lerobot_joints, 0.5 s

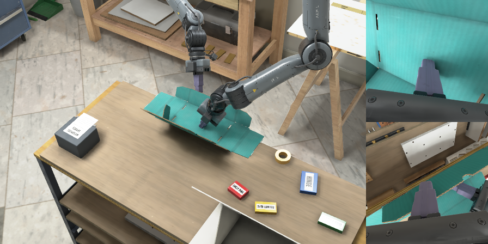R joints -9 40 -80 99 32 -23 64, 176 -89 67, 51 39 -77, -5 91 42, 0. L joints 12 21 -58 76 -39 -32 94, 299 16 33, 1 -43 -90, -2 90 -43, 0. Torso joints 756. Base. Camera 1332 778 1380, -53 -45 -72, -59 80 -6
{"right_j1.pos": -9.0, "right_j2.pos": 40.3, "right_j3.pos": -80.0, "right_j4.pos": 98.6, "right_j5.pos": 31.7, "right_j6.pos": -23.1, "right_j7.pos": 64.0, "right_grip.pos": 0, "left_j1.pos": 11.8, "left_j2.pos": 21.5, "left_j3.pos": -57.9, "left_j4.pos": 76.4, "left_j5.pos": -38.8, "left_j6.pos": -31.9, "left_j7.pos": 94.3, "left_grip.pos": 0, "t1.pos": 756.3, "forward.pos": 0.0, "left.pos": 0.0, "turn_left.pos": 0.0}

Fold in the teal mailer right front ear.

{"right_j1.pos": -2.7, "right_j2.pos": 52.9, "right_j3.pos": -77.3, "right_j4.pos": 95.0, "right_j5.pos": 8.7, "right_j6.pos": -2.9, "right_j7.pos": 86.9, "right_grip.pos": 0, "left_j1.pos": 12.0, "left_j2.pos": 20.8, "left_j3.pos": -58.6, "left_j4.pos": 74.5, "left_j5.pos": -37.7, "left_j6.pos": -31.5, "left_j7.pos": 93.1, "left_grip.pos": 0, "t1.pos": 755.4, "forward.pos": 0.0, "left.pos": 0.0, "turn_left.pos": 0.0}
